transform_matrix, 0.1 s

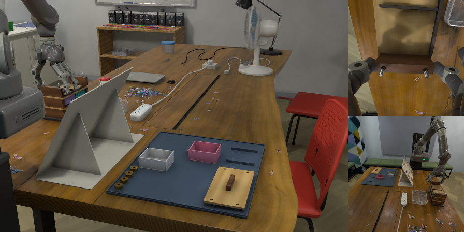R 573 184 145, -2 -1 -100, -2 -100 1, 94, tips 0 -62 176, 30 95 176, 0 55 178, -30 95 176. Base. Camera -765 -787 609, 89 30 -35, 32 -95 0
matrix: 1.000 -0.015 -0.015 0.573 -0.015 -1.000 -0.010 0.184 -0.015 0.010 -1.000 0.145; gripper: 0.094; thumb: 0.000 -0.062 0.176; index: 0.030 0.095 0.176; middle: 0.000 0.055 0.178; ring: -0.030 0.095 0.176
base: 0.000 0.000 0.000

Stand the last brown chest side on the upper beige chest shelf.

matrix: 1.000 -0.014 -0.013 0.573 -0.014 -1.000 -0.009 0.184 -0.013 0.009 -1.000 0.146; gripper: 0.080; thumb: 0.000 -0.053 0.178; index: 0.030 0.094 0.176; middle: 0.000 0.046 0.179; ring: -0.030 0.094 0.177
